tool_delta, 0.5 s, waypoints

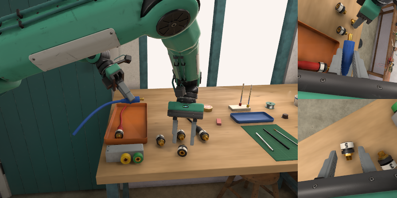R 106 365 568, -11 87 -48, -97 1 23, 44. L -66 263 676, 59 66 -46, 13 -64 -75, 21. Camera 1208, 0 36 93, 100 1 0

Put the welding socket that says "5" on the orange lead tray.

R495500527500500500500 L500500500500500500479
